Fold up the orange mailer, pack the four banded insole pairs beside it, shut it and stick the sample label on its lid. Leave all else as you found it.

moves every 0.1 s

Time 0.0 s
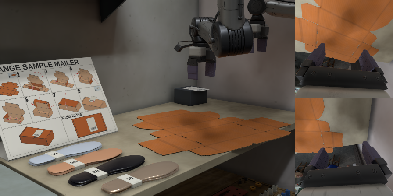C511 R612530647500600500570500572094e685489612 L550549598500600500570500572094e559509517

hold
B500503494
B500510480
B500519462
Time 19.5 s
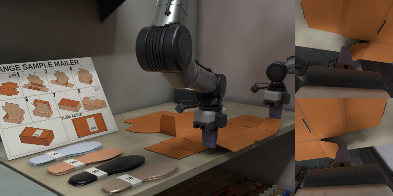C511 R619588596501600500569499572000e684509561 L547589521499600499569501572000e510512455

R480478480 L521477520
R476484475 L525483524
R474491473 L527490526
R474496474 L525496525
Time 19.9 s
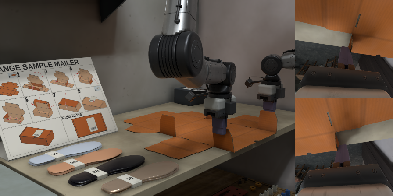C511 R610582586500600500570500572000e682510556 L556582531500600500569500572000e517516460

R475503476 L525503525
R477512478 L523512523
R480519481 L520518520
R485522485 L515522515e512508520
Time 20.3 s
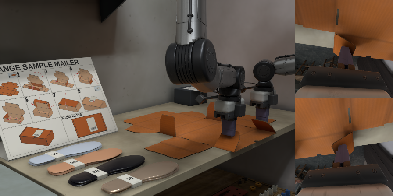C511 R601588578500600500570500572000e674515550 L565588540500600500569500572000e526521469

R489522489 L510522510
R494518494 L505518505
R498511497 L502511502
R502495502 L498495498
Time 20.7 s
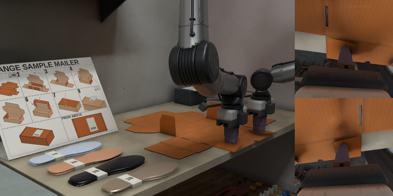C511 R599594575500600500570500572000e670517549 L567594542500600500569500572000e529523474

R506480506 L494480494
R512473512 L488474488
R517474516 L483474483
R524474523 L477474476e475488474
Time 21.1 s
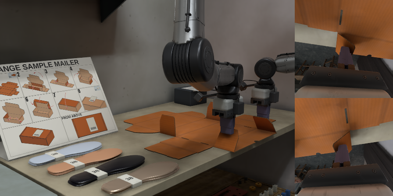C511 R604583581500600500570500572000e676514551 L562583537500600500569500572000e525521468

R526475525 L475475474
R518484518 L482484482
R507494507 L493493493
L499499499
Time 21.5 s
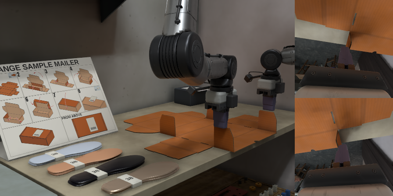C511 R610578587500600500570500572000e683510555 L556578531500600500569500572000e517517460

hold
hold
hold
hold
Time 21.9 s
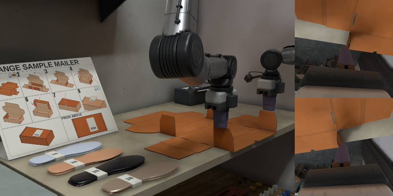C511 R610578587500600500570500572000e683510555 L556578531500600500569500572000e517517460

R500496500500496500512 L501492509500508500540
R500492499500491500500 L503486522500518500540
R502489498500478500500 L506492542500531500540
R504490494500466500500 L509503557500542500540
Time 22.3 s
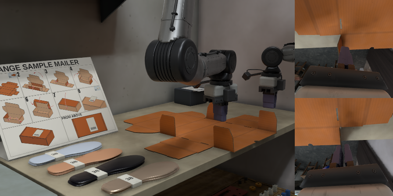C511 R610575586500600500558500581009e685509559 L557574539500600500584500554000e515520469

R507493490500459500500 L510509565500548500540e486516579
R508497486500458500500 L509510565500549500540
R508500484500458500500 L508513563500549500540
R508502485500458500500 L509519558500549499540
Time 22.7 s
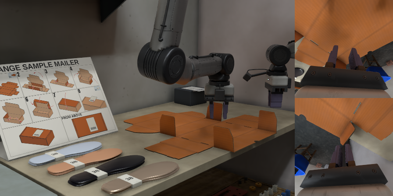C511 R614573580500600500496500600012e691503571 L561580568500600500598500479037e510525501

R508504486500458500500 L508529542500549499540
R507507487500458500500 L505536523500546500540
R505511489499458500500 L503534507500531500540
R503514494499461500500 L501526502500515500532
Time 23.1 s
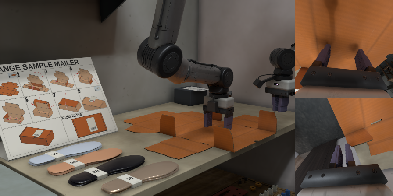C511 R616577576500600500440500580012e692500581 L563593578500600500573500432073e509523520

R501513498500475500500 L501516500
R500511499500490500500 L500510500
R500507499 L500508498
R500504501 L500509498
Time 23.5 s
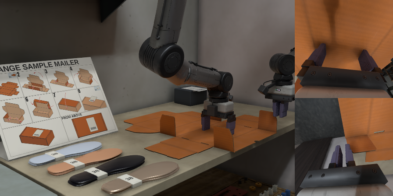C511 R617581575500600500428500569012e691501584 L563596578500600500572500430092e511522521

R496500504
R492497507
R490493510
R488492512
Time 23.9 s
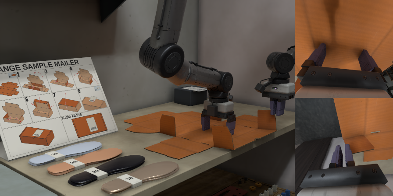C511 R614579577501600500428501570011e689502585 L563596578500600500572500430092e511522521

R486491515 L500509498
R483491518
R481493520
R480496520
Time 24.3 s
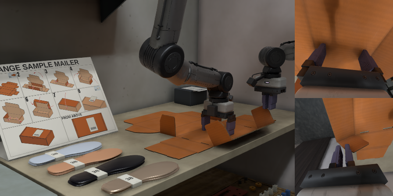C511 R609575582500600499428501570011e686503588 L563596578500600500572500430092e511522521

R481500519
R482503518
R482505517
R482507517
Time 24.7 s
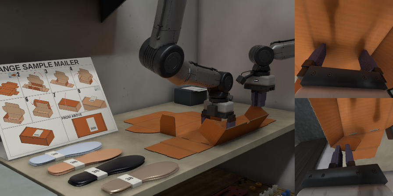C511 R601574589500600500428500570012e680507591 L563596578500600500572500430092e511523521

R483509516
R485510515
R488511512
R492509509
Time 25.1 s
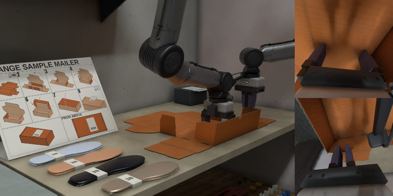C511 R593577596500600500428500570012e673510593 L563596578500600500572500430092e511523521

R504500497
R514488487
R519478483
R514474489
